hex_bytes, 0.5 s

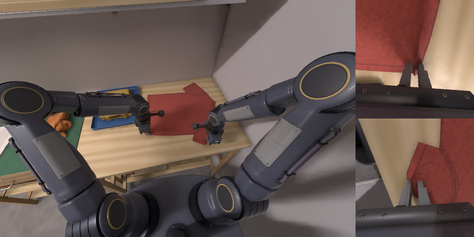R 163 637 311, 0 100 0, -9 0 100, 13. L -161 637 367, 0 100 1, 9 1 -100, 13. Base. Head -9 54. Camera 1452, 0 81 58, 100 0 0

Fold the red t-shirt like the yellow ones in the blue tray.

80285680B7FD8037FFF148007A77FE7F47FF802F11800800800800800
